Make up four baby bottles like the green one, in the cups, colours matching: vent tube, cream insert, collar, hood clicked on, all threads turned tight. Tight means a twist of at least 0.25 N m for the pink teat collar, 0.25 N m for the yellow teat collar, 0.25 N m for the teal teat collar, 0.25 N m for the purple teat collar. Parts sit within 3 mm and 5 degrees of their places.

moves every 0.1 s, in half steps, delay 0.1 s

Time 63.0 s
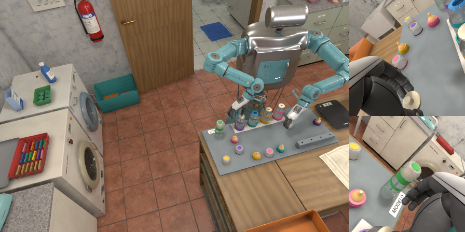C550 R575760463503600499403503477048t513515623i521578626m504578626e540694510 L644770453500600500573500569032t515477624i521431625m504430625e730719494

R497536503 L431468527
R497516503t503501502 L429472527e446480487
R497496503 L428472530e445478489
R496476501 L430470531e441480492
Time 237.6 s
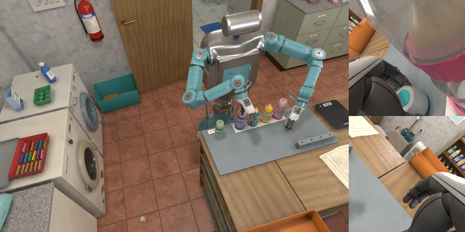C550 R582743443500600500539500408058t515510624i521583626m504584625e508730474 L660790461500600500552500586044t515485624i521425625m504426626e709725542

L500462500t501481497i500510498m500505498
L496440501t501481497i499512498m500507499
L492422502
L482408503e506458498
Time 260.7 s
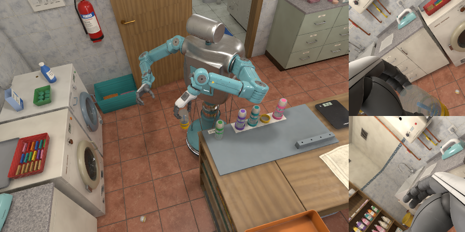C550 R436729485548500413413500452060t515509624i521584626m504584625e429743609 L487711437500600500588500548044t515483624i521424626m504425626e577689438

B505492457
B504493465
B503495473
L502500499 B502496481
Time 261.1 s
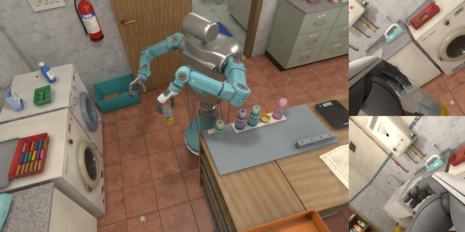C550 R424729501537500407407500463060t515509624i521584626m504584625e431743624 L468711446500600499593500537044t515483624i521424626m504425626e558689437

B501498490
hold
hold
R503516511507500502500
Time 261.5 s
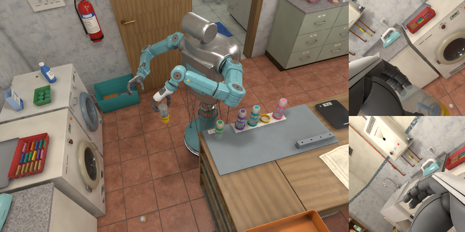C550 R423728502537500407407500463060t515509624i521584626m504584625e432743626 L467711447500600500593500536044t515483624i521424626m504425626e556689437

R506536525512500505500
R510556539519502507500
R514568546524502510500
R515580552528502510500
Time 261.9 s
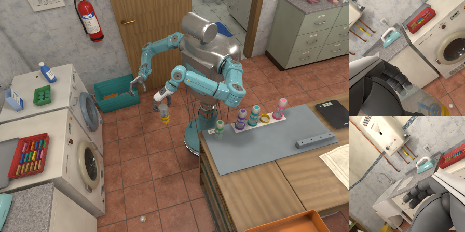C550 R425740509535514407407500465060t515509624i521584626m504584625e434741634 L467711447500600500593500536044t515483624i521424626m504425626e556689437

R515588556531502512500
R516590560533502511500e514468546
R516590560533502511500
R517590557533502511500
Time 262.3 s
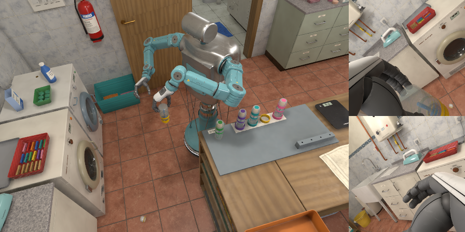C550 R428762524531540414406499466060t515509624i521584626m504584625e437735644 L467711447500600500593500536044t515483624i521424626m504425626e556689437

R517592557533500511500
R517592557532500509500
R517590557532502509500
R517590557533502511500
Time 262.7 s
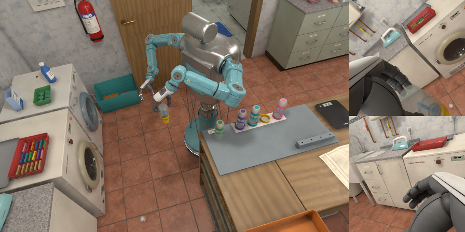C550 R431781535526559424406500467060t515509624i521584626m504584625e441733649 L467711447500600500593500536044t515483624i521424626m504425626e556689437

R517592557533502511500
R517592557533502511500e507506504
R517592557532502509500
R517590556532502509500
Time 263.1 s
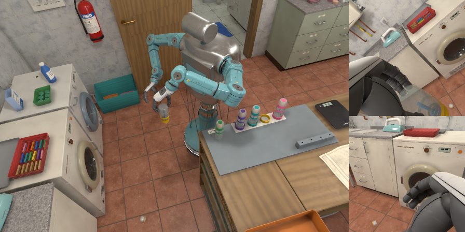C550 R434801548520577440405499468060t515509624i521584626m504584625e443735651 L467711447500600500593500536044t515483624i521424626m504425626e556688437

R518592555532502509500
R517592556533502511500
R517594557534502511500
R518594555534502509500e511538486
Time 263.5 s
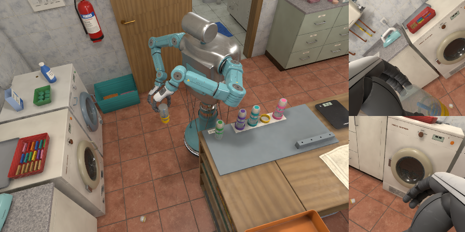C550 R438822561512591460405499470060t515509624i521584626m504584625e446742650 L467711447500600500593500536044t515483624i521424626m504425626e556689437

R518594555532504509500e511540482
R517592556532504509500
R517592556532502509500
R515586550529502508500
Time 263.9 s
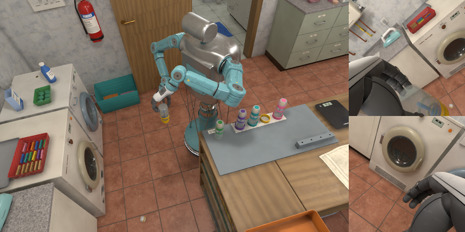C550 R441842574505598482404500472060t515509624i521584626m504584625e450751646 L467711447500600500593500536044t515483624i521424626m504425626e556689437

R515576544527502507500
R512558534523502506500
R507542525516500504500
R504522513509500502500
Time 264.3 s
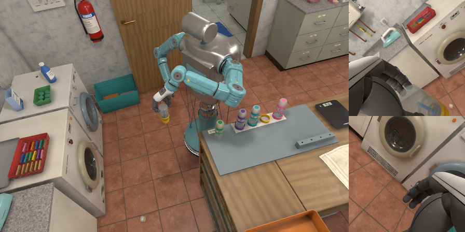C550 R443856583500600499404500472060t515509624i521584626m504584625e454758642 L467711447500600500593500536044t515483624i521424626m504425626e556689437

R501508504
hold
hold
Lt503478496i499515497m501508498 B501500499
B506498497
